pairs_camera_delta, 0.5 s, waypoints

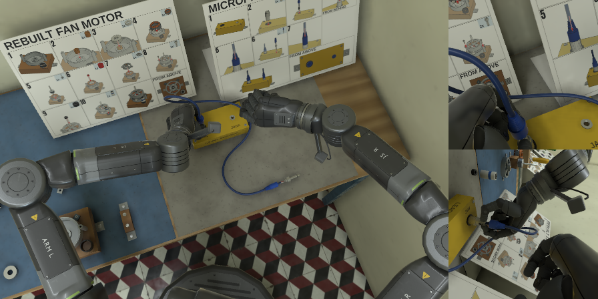R 76 -123 973, -34 -59 73, -94 28 -21, 13, tips 17 28 107, 17 67 108, 6 43 74, -10 40 66, -22 39 59. L -61 -69 1085, 37 13 92, 34 90 -26, 2, tips 18 -34 106, 19 -57 108, 6 -45 62, -10 -43 56, -22 -42 51. Base. Camera 1876, 0 -31 -95

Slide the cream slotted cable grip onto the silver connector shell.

R: position x=+0 y=+0 z=+0 grip=+1 thumb thumb_x=+0 thumb_y=-1 thumb_z=+0 index index_x=+0 index_y=+0 index_z=+0 middle middle_x=+0 middle_y=+0 middle_z=+0 ring ring_x=+0 ring_y=+0 ring_z=-1 little little_x=+0 little_y=+0 little_z=+0 | L: position x=+0 y=+0 z=+0 rotation rx=+0.5 ry=+0.4 rz=-0.1 grip=+6 thumb thumb_x=+0 thumb_y=+4 thumb_z=+0 index index_x=-1 index_y=-4 index_z=-1 middle middle_x=+0 middle_y=+0 middle_z=+0 ring ring_x=+0 ring_y=+0 ring_z=+0 little little_x=+1 little_y=+0 little_z=+0 | base forward=+0 left=+0 turn_left=+0.0
